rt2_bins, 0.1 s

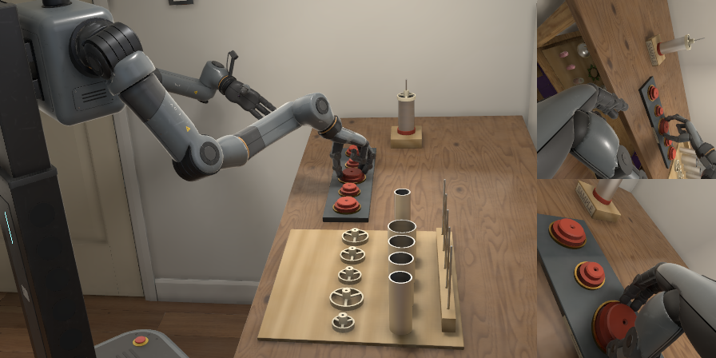R 643 -313 41, 1 -3 -100, 96 -26 2, 50, tips 16 12 123, 26 77 125, 6 79 125, -14 43 56. L 632 95 137, -33 -94 3, -68 26 68, 96, tips 17 13 122, 29 -106 123, 6 -107 125, -18 -107 121. Base. Camera -513 -1656 821, 50 76 -41, 81 -58 -8

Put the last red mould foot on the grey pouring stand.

0 126 124 136 128 128 123 110 128 127 128 128 128 128 128 129 128 128 128 128 128 128 128 128 128 128 0 128 128 128 128 128 128 128 128 128 128 128 128 128 128 128
